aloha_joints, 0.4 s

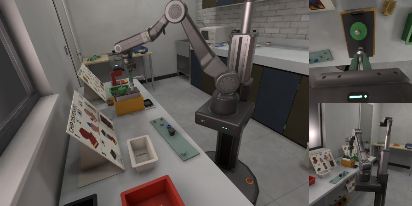R joints 65 43 63 0 74 -36, 255 -561 216, 0 0 -100, -48 -87 0, 12. Torso joints 481. Base. Camera 923 270 564, -65 -61 -45, -65 75 -9
[1.128, 0.751, 1.104, 0.005, 1.284, -0.623, 0.11, 0.481, 0.000, 0.000, 0.000]

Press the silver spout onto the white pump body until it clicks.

[1.128, 0.755, 1.107, 0.005, 1.282, -0.623, 0.28, 0.481, 0.000, 0.000, 0.000]
